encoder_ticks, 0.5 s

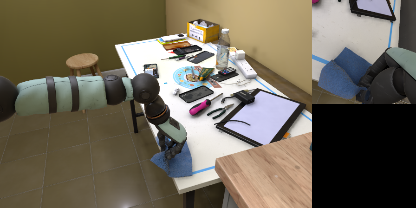R joints -9 -3 89 18 -66 3, 383 28 46, -28 6 -96, 93 -21 -29, 0, tips 14 39 125, 21 50 125, 5 49 126, -11 47 122, -28 48 110. Torso joints 500. Camera 229 -483 586, 20 80 -57, 96 -29 -6
1951,2011,3063,2257,1297,2085,0,14,39,125,21,50,125,5,49,126,-11,47,122,-28,48,110,500

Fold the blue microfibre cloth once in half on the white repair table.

2032,2183,2846,2117,1180,2131,0,17,56,118,20,41,121,5,43,123,-10,47,122,-29,48,110,500
